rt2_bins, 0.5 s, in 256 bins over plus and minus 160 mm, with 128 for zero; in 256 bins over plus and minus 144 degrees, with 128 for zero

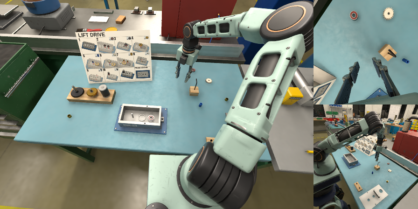R 581 0 88, -2 1 -100, -56 -83 0, 50. Base. Camera -10 137 692, 54 2 -84, 3 -100 0

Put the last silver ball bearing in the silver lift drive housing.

0 215 67 111 127 127 129 163 128 128 128
